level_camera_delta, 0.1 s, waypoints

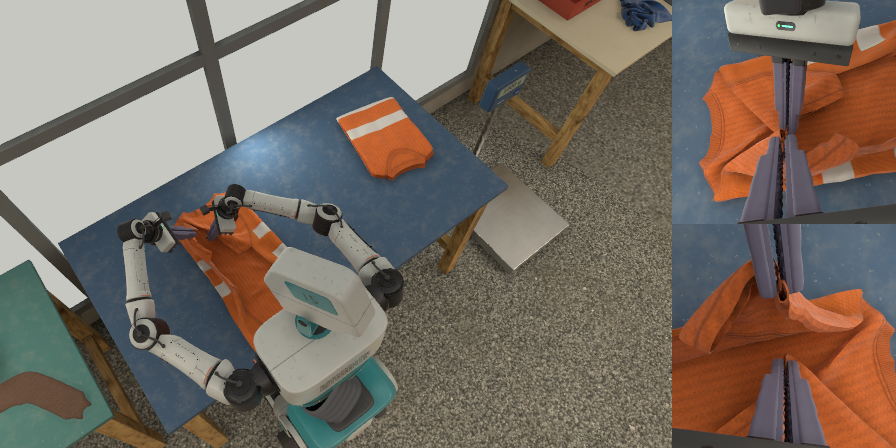R -395 1626 861, -44 89 -8, -28 -5 96, 3. L -444 1538 824, 42 81 41, 61 8 -79, 4. Base. Camera 1684, 2 87 49, 100 -3 0

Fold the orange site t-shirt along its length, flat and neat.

R493504496501499499497 L501499500500500500502 B500500500
